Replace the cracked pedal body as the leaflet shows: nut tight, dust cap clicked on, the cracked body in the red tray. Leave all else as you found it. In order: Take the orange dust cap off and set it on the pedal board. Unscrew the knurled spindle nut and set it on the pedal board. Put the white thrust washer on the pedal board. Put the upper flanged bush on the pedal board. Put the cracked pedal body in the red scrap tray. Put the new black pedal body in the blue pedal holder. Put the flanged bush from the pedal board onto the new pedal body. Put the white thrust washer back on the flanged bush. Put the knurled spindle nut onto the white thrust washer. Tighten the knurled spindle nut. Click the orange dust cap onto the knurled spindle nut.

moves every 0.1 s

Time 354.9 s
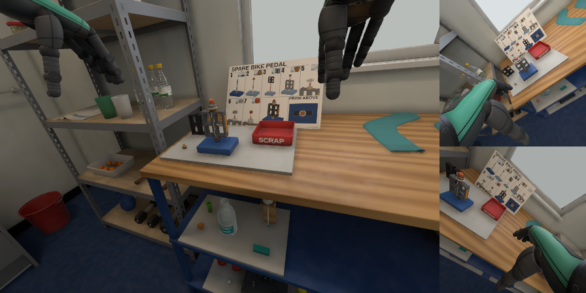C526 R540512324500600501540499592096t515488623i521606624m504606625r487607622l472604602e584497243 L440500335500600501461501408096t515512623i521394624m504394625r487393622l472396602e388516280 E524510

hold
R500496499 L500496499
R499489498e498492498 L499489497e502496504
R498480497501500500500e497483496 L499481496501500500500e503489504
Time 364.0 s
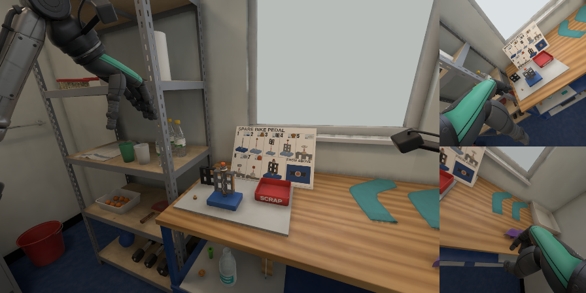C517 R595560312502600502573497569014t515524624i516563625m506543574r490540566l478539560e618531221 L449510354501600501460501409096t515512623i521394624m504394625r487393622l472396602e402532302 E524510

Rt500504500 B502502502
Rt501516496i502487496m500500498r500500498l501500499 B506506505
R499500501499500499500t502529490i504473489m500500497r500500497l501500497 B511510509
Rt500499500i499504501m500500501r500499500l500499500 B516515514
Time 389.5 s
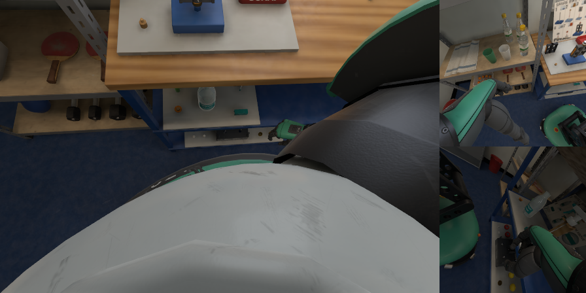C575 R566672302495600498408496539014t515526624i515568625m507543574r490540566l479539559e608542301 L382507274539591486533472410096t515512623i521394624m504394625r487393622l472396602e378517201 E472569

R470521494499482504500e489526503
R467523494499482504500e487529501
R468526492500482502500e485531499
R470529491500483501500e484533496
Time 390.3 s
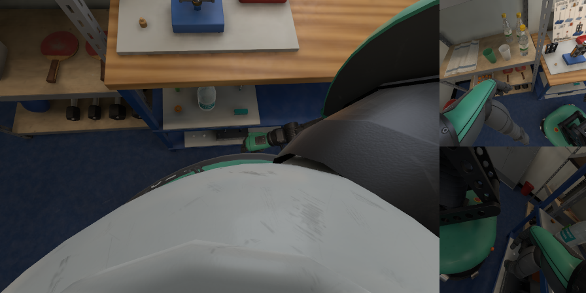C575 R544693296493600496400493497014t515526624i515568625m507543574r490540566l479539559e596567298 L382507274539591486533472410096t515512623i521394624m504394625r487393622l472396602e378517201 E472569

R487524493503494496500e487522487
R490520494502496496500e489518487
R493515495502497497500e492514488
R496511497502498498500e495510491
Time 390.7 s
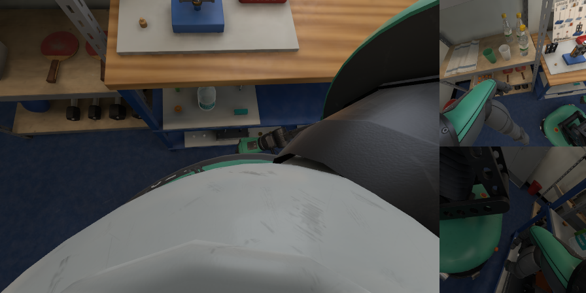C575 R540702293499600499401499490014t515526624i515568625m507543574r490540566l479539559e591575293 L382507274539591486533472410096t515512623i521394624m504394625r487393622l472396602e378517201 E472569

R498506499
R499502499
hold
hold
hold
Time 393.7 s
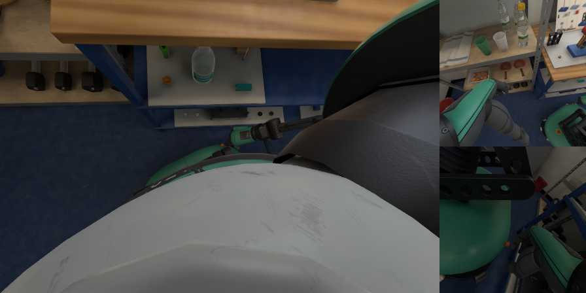C579 R542699281500600500401500489014t515526624i515568625m507543574r490540566l479539559e597573282 L388501264540591486532472409096t515512623i521394624m504394625r487393622l472396602e379517196 E472569

R476505498500496500500
R476507498500496500500
R479509498500496500500
R486512498500497500500
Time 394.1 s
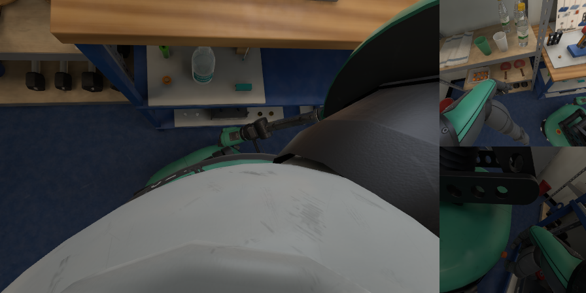C579 R532702280500600500401500483014t515526624i515568625m507543574r490540566l479539559e591577285 L388501264540591486532472409096t515512623i521394624m504394625r487393622l472396602e379517196 E472569

R494513499500498500500
R498508499
R499503500500501500500
R500501500500500500500
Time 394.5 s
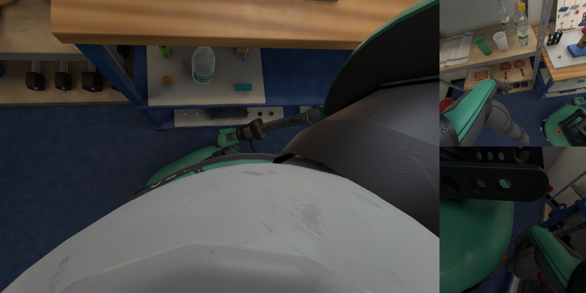C579 R531705280500600500402500482014t515526624i515568625m507543574r490540566l479539559e587580285 L388501264540591486532472409096t515512623i521394624m504394625r487393622l472396602e379517196 E472569

hold
hold
hold
hold
hold
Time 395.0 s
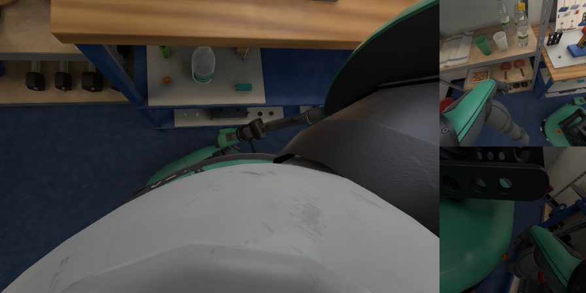C579 R531705280500600500402500482014t515526624i515568625m507543574r490540566l479539559e587580285 L388501264540591486532472409096t515512623i521394624m504394625r487393622l472396602e379517196 E472569

hold
R500499500498507501500
R500499501497514502500
R500500500496518502500
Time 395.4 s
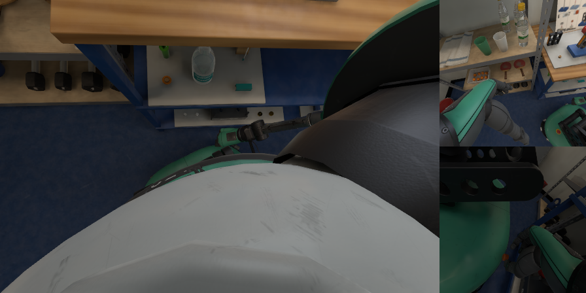C579 R531705280498600497400498494014t515526624i515568625m507543574r490540566l479539559e588581282 L388501264540591486532472409096t515512623i521394624m504394625r487393622l472396602e379517196 E472569

R500500501496519502500
R501500501496519502500
R501500501497519502500
R501500501497518502500
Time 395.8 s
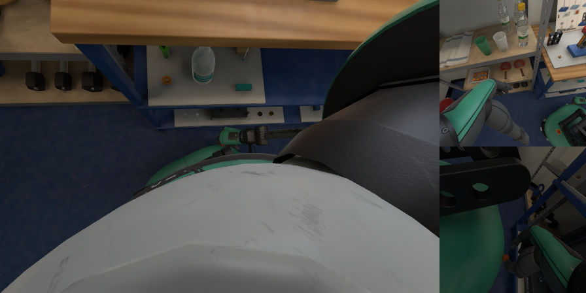C579 R530705280493599492402495521014t515526624i515568625m507543574r490540566l479539559e590582273 L388501264540591486532472409096t515512623i521394624m504394625r487393622l472396602e379517196 E472569

R501500501496518502500
R500500501496519502500
R501500501496519502500
R501500500497519502500
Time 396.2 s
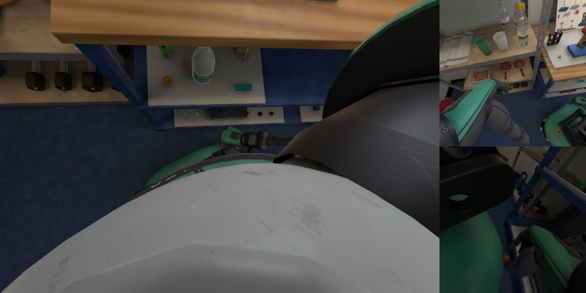C579 R531705280488599489412495547014t515526624i515568625m507543574r490540566l479539559e591583265 L388501264540591486532472409096t515512623i521394624m504394625r487393622l472396602e379517196 E472569

R501500501497518502500
R500500500496518502500
R500500501496519502500
R501500500496519502500
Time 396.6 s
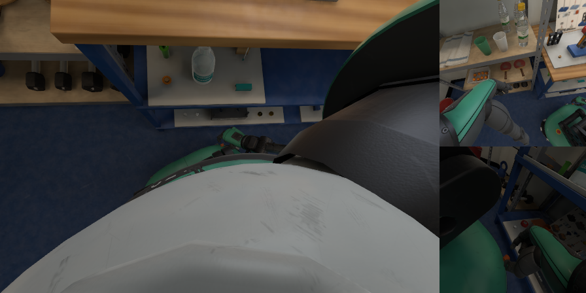C579 R530705280482598487425495566014t515526624i515568625m507543574r490540566l479539559e589584255 L388501264540591486532472409096t515512623i521394624m504394625r487393622l472396602e379517196 E472569

R501500500497519502500
R501500500497518502500
R500500500496518502500
R500500501496518502500
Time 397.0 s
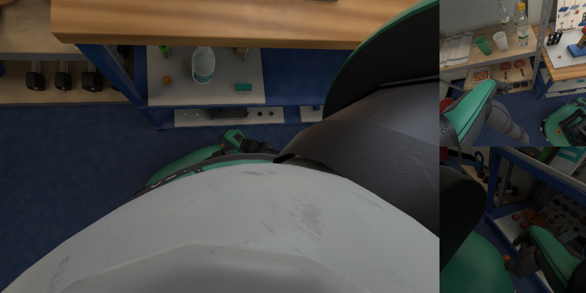C579 R531705281475596487448498585014t515526624i515568625m507543574r490540566l479539559e586585246 L388501264540591486532472409096t515512623i521394624m504394625r487393622l472396602e379517196 E472569

R500500500496518501500
R501500500498512500500
R500500500499506500500
R500500500500501500500
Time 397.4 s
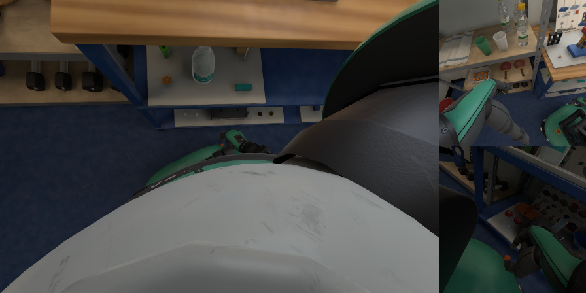C579 R531705281472595488461501592014t515526624i515568625m507543574r490540566l479539559e583585240 L388501264540591486532472409096t515512623i521394624m504394625r487393622l472396602e379517196 E472569

hold
R500500500501499500500
hold
hold
hold
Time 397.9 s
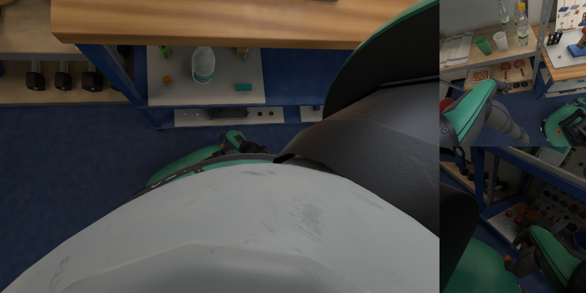C579 R531705281473595488460500592014t515526624i515568625m507543574r490540566l479539559e583585240 L388501264540591486532472409096t515512623i521394624m504394625r487393622l472396602e379517196 E472569

R501503500
R502506501
R502509501
R501509501500499500500
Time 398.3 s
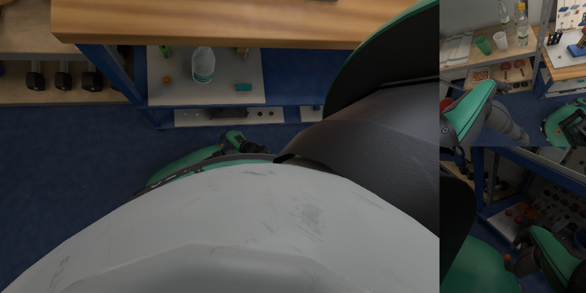C579 R531708281473595488460500592014t515526624i515568625m507543574r490540566l479539559e581586242 L388501264540591486532472409096t515512623i521394624m504394625r487393622l472396602e379517196 E472569

R500509500
R500508500
hold
R500501500
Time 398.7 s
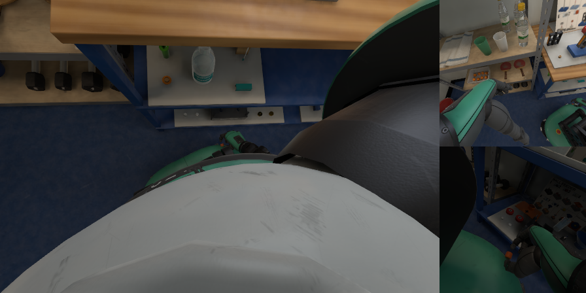C579 R531711281473595488459500591014t515526624i515568625m507543574r490540566l479539559e579588245 L388501264540591486532472409096t515512623i521394624m504394625r487393622l472396602e379517196 E472569

hold
hold
R500501500t500503500i500498500
Rt500508500i500493500
Rt500506500
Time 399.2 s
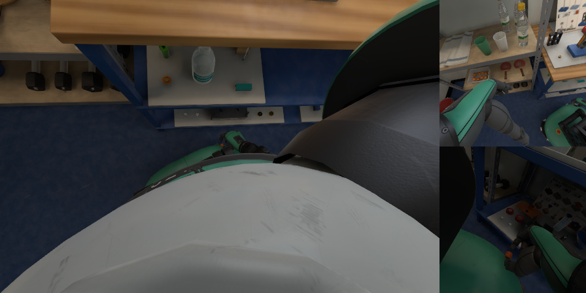C579 R531711281473595488459500591010t515529624i516565625m507543574r490540566l479539559e579588245 L388501264540591486532472409096t515512623i521394624m504394625r487393622l472396602e379517196 E472569

Rt500505499i500496499m500500499r500500499l500500499
Rt500501500i500499500m500500501r499500500l500500501
Rt500503500i500497500l500500501
hold
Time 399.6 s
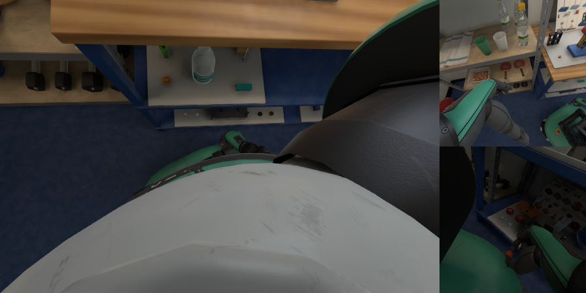C579 R531711281473595488459500591004t515533624i516561625m507543574r490540566l479539560e579588245 L388501264540591486532472409096t515512623i521394624m504394625r487393622l472396602e379517196 E472569

Rt500504500i500496500
Rt500503499i500498499m500500499l500500499
Rt501505498i501496498m500500497r501500497l501500497
hold
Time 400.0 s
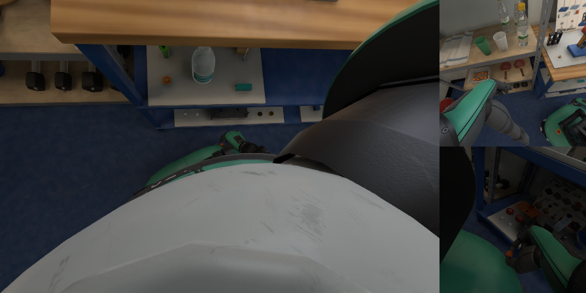C579 R531711281473595488459500591002t515535624i516559625m507544573r490540565l479539559e579588245 L388501264540591486532472409096t515512623i521394624m504394625r487393622l472396602e379517196 E472569

Rt501506499i501494499m500500497r500500497l501500497
Rt500506499m500500497r500500497l500500497
Rm500500497
Rm500500497r500501498l500501498
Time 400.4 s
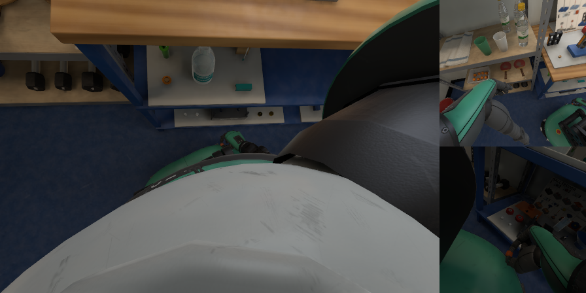C579 R531711281473595488459500591001t515535624i516559625m507544570r490540562l479539555e579588245 L388501264540591486532472409096t515512623i521394624m504394625r487393622l472396602e379517196 E472569

hold
Rm500500498r500501499l500501499
hold
Rt501507498r500501499
R500497500i501493498m500501498r499501498l500501499
R500493501
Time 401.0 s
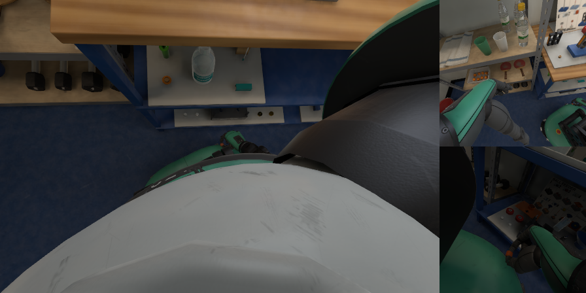C579 R531711281473595488459500591001t515535624i516559626m507544566r490541559l478541553e579588245 L388501264540591486532472409096t515512623i521394624m504394625r487393622l472396602e379517196 E472569

R500490500
R500489500r500501499
R503487500
R505485501
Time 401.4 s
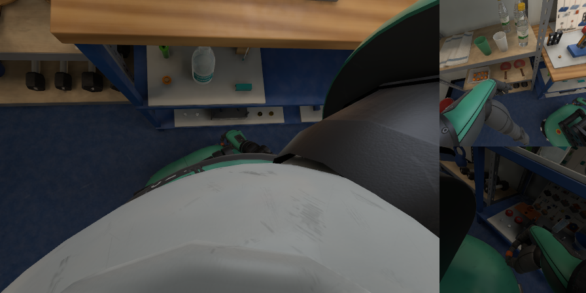C579 R531707281473595488460500591002t515535624i516559625m507545565r490542558l478541553e583585241 L388501264540591486532472409096t515512623i521394624m504394625r487393622l472396602e379517196 E472569

R509485500
R511486500
R512487501
R510489501
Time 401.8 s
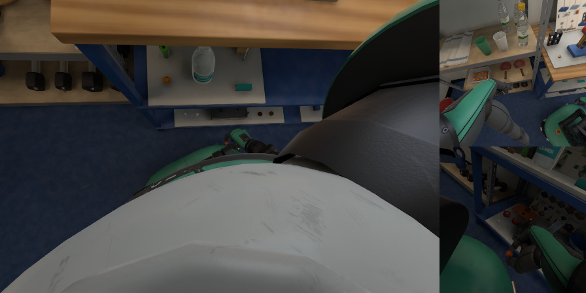C579 R535701281473596488460500591002t515535624i516559625m507545565r490542558l478541553e589581239 L388501264540591486532472409096t515512623i521394624m504394625r487393622l472396602e379517196 E472569

R507493501
hold
hold
hold
R499497501 L500497499e501496497
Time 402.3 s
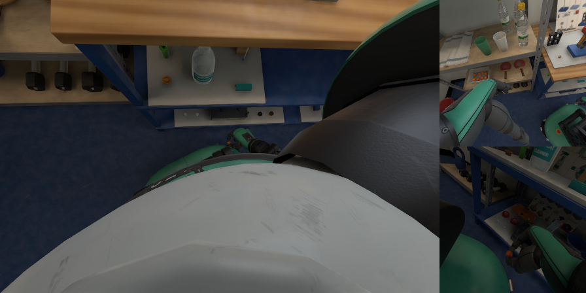C579 R537699281473595488460500591002t515535624i516559625m507545565r490542558l478541553e591580239 L388501264540591486532472409096t515512623i521394624m504394625r487393622l472396602e379517196 E472569

R499491502e500492501 L501489498e502490497
R499482502501500501500e501485500 L502480497501500501500e503481497
R499476501e502479497 L502474498e503477500
R500471501e504476494 L501471499e503474502
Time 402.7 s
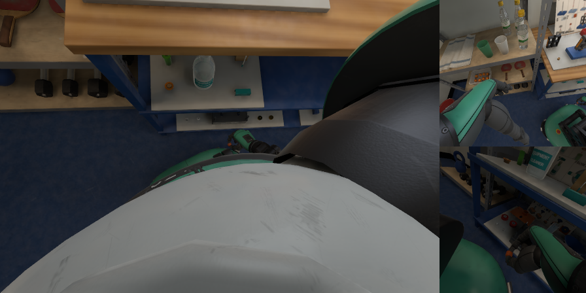C579 R535699285472595489459499591002t515535624i516559625m507545565r490542558l478541553e590581241 L387501266539591487532473409096t515512623i521394624m504394625r487393622l472396602e379517198 E472569

R500474500e503477496 L500475500e503476502
R501479499t502507498m500500499l500500499e501479498 L499480500e503479499
R500481499e499480500 L500481501e503479499
R500479499e500479499 L500480501e503478499
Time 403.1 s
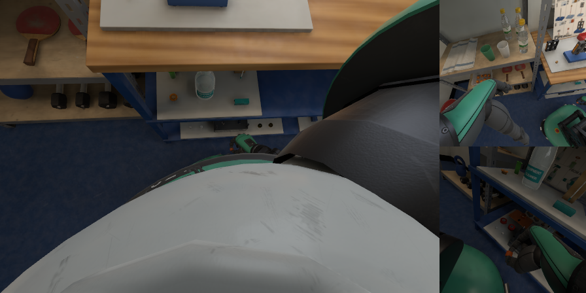C577 R533700289472595489459499591002t516535624i516559625m507545565r490542558l478541552e589581244 L385502269539591487532473409096t515512623i521394624m504394625r487393622l472396602e378517202 E472569

R501478499e501479498 L500479501e503477500
R501482498499500499500e500481499 L499483502e503480500
R501489497e496485503 L499490502499500500500e503483496
R501496498e496492503 L499498502
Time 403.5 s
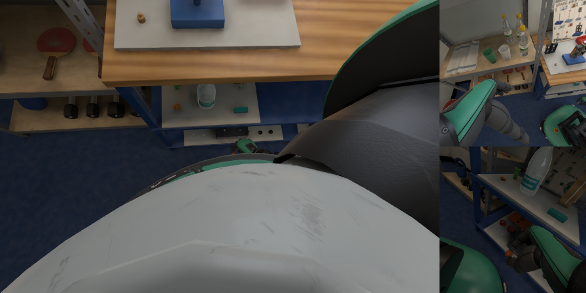C575 R531703293473595488458500591002t516535624i516559625m507545564r490542557l478541552e586585249 L383506274539591487533472410096t515512623i521394624m504394625r487393622l472396602e377520205 E472569

hold
hold
hold
hold
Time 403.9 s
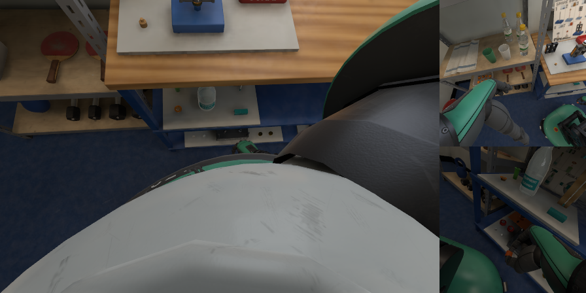C575 R531704293473595488458500591002t516535624i516559625m507545564r490542557l478541552e586586249 L382507274540591486533472410096t515512623i521394624m504394625r487393622l472396602e378521205 E472569

R492496502499497502500
R483492505499493504500
R477487506498489506500
R478485502496485507500
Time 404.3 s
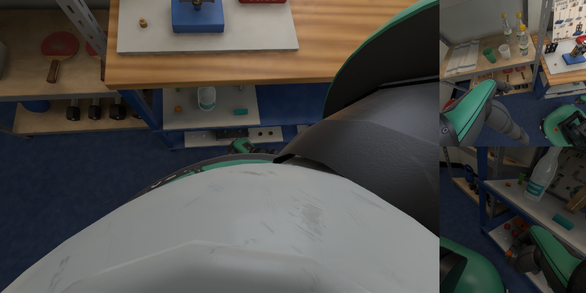C575 R526702294470594485453499588002t516535624i516559625m507545564r490542557l478541552e588585256 L382507274539591486533472410096t515512623i521394624m504394625r487393622l472396602e377521205 E472569

R488483496493483506500
R500482491491482504500
R514481485489483502500
R522479482488484500500
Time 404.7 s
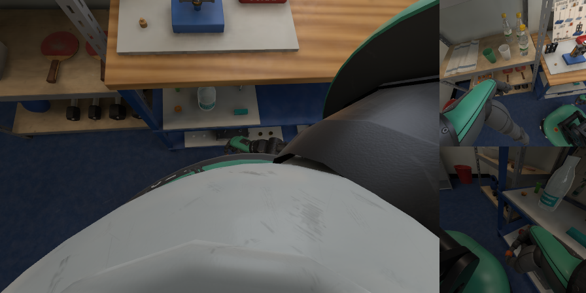C575 R522695292469590469433502574002t516535624i516559625m507545564r490542557l478541552e595578278 L382507274539591486533472410096t515512623i521394624m504394625r487393622l472396602e377521205 E472569

R525473477487485500500
R523466474487486502500
R518460473488487504500
R511456474489489505500
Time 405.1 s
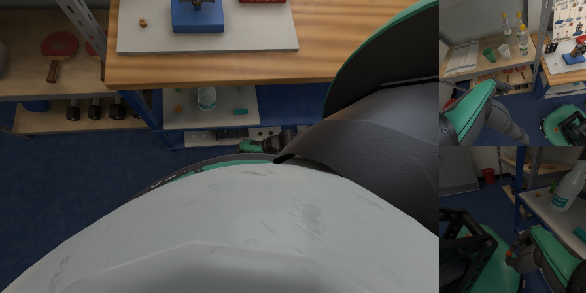C575 R533681280477582448418513556002t516535624i516559625m507545564r490542557l478541552e601565294 L382507274539591486533472410096t515512623i521394624m504394625r487393622l472396602e377521205 E472569

R506453479490491507500
R504451485491493508500
R504449491492495509500
R505449496493497509500
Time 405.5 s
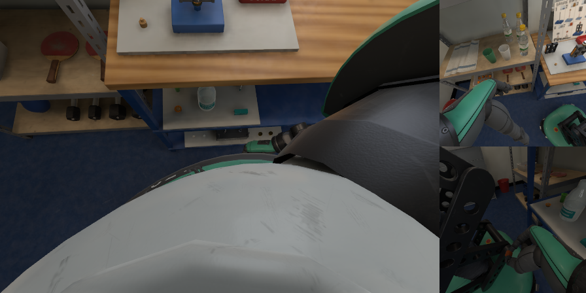C575 R535664274476574438412511547002t516535624i516559625m507545564r490542557l478541552e606551300 L382507274539591486533472410096t515512623i521394624m504394625r487393622l472396602e377521205 E472569

R506448501494499508500
R507447506496500508500
R507447509497500508500
R508449511498500508500
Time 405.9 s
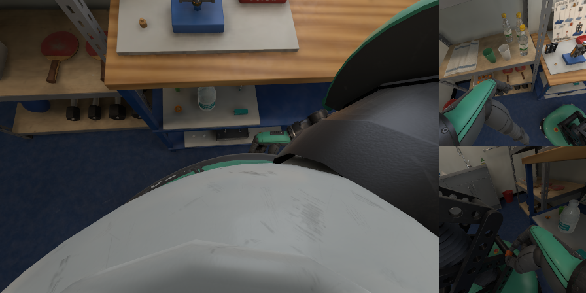C575 R538640275468567433411503545002t516535624i516559625m507545564r490542557l478541552e612534299 L382507274539591486533472410096t515512623i521394624m504394625r487393622l472396602e377521205 E472569

R508449513499500507500
R508448514500500507500
R507447514501500506500
R506447515502500506500t500507498l501500500
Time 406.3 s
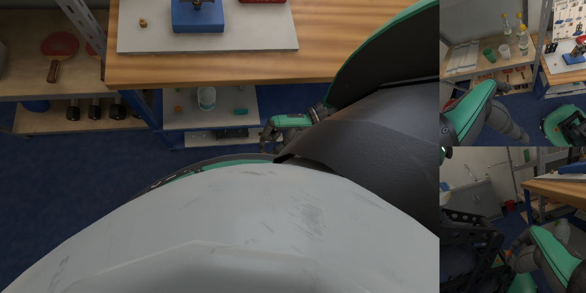C575 R541619281463564433411495546002t516535624i516559625m507545564r490542557l478541552e615516293 L382507274539591486533472410096t515512623i521394624m504394625r487393622l472396602e377521205 E472569

R504448516503501506500
R503451517504501506500e499461476
R500453522507502505500e498465473
R498455527509503505500e497470472
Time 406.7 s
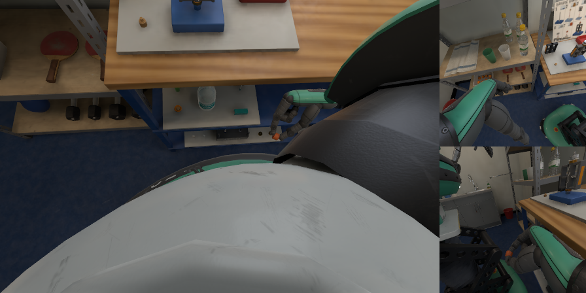C575 R542599288457566439412486546002t515535624i516559626m507545564r490542557l479541552e614499283 L382507274539591486533472410096t515512623i521394624m504394625r487393622l472396602e377521205 E472569

R496460534511506506500
R495468539513509506500
R495475543513511506500
R495480545513511506500
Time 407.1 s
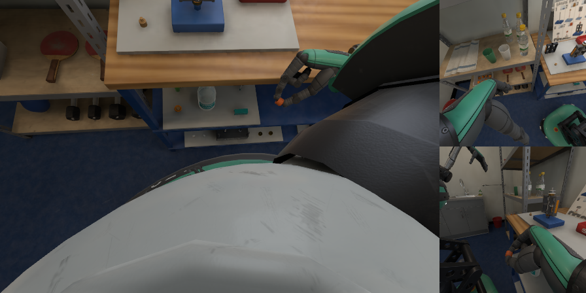C575 R540585304446572456419472552002t515535624i516559626m507545564r490542557l479541552e614493274 L382507274539591486533472410096t515512623i521394624m504394625r487393622l472396602e378521205 E472569

R496482547513512506500
R497483549513514506500
R499484548512514506500
R500485545511513505500e508518494
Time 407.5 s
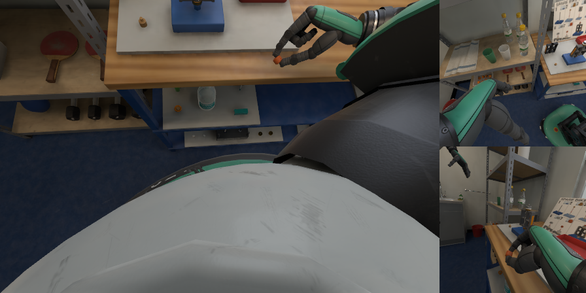C575 R538579322436573477431458558002t515535624i516559626m507545564r490542557l479541552e616498271 L382507274539591486533472410096t515512623i521394624m504394625r487393622l472396602e377521205 E472569

R501484546510514505500
R502483546510514505500
R502486537508511504500
R501490525505507503500
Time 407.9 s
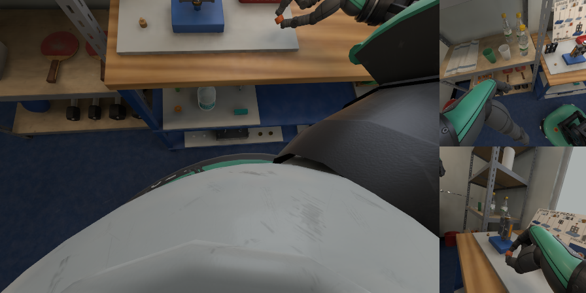C575 R539572343429570501446444563002t515535624i516559626m507545564r490542557l479541552e619504270 L382507274539591486533472410096t515512623i521394624m504394625r487393622l472396602e377521205 E472569

R501495512503504502500
hold
hold
hold
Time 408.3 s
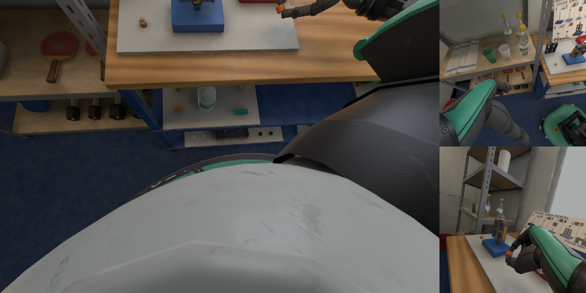C575 R539571346428569505449442563002t515535624i516559626m507545564r490542557l479541552e619506270 L382507274539591486533472410096t515512623i521394624m504394625r487393622l472396602e377521205 E472569

E500498
E500482
E500452
E500417
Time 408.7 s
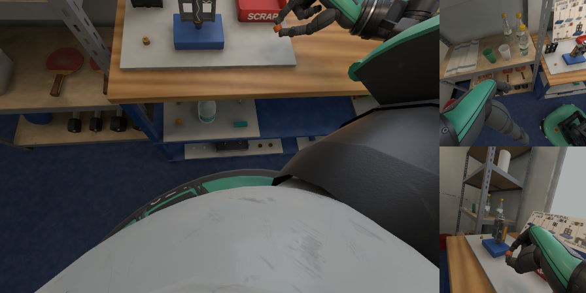C569 R539572344428569505449442563002t515535624i516559626m507545564r490542557l479541552e619507268 L382508272539591486533472410096t515512623i521394624m504394625r487393622l472396602e378522203 E472563

E500391
E500383
E500396
E500428
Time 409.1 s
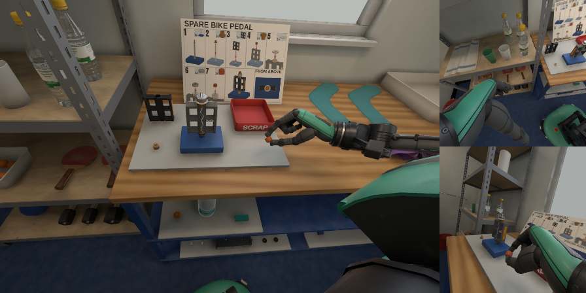C543 R539579336428569505449442563002t515535624i516559626m507545564r490542557l479541552e620514261 L383515264539591486533472410096t515512623i521394624m504394625r487393622l472396602e378529194 E472537

hold
hold
hold
hold
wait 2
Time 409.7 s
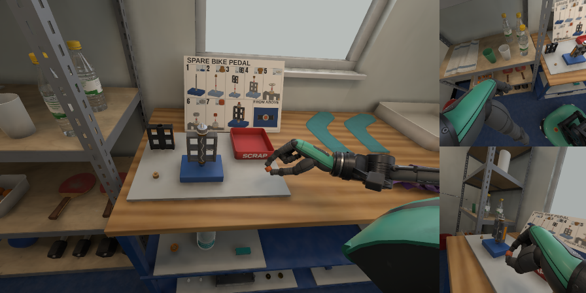C538 R539581335428569505449442563002t515535624i516559626m507545564r490542557l479541552e620516260 L383517263540591486533472410096t515512623i521394624m504394625r487393622l472396602e378531193 E472532

R496503505499502497500
R491507510497504494500
R486511516496507490500
R483513520496510487500
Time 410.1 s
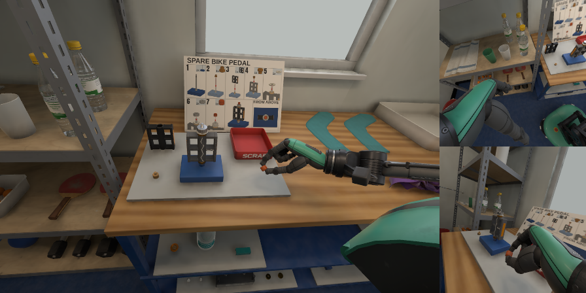C538 R536584339433574506448448568002t515535624i516559626m507545564r490542557l479541552e619516263 L383517263539591486533472410096t515512623i521394624m504394625r487393622l472396602e378531193 E472532

R482513522497512486500
R484511521497513486500
R487508520498513486500
R489505518499513486500
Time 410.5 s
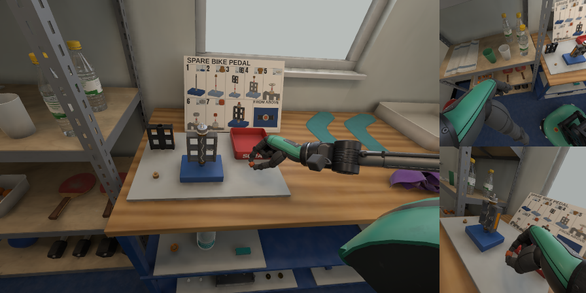C538 R530589348451586513452461578002t515535624i516559626m507545564r490542557l479541552e618519270 L383517262539591486533472410096t515512623i521394624m504394625r487393622l472396602e378531193 E472532

R491501517500513485500
R494498516501512485500
R497496512501510484500
R500494509501506483500
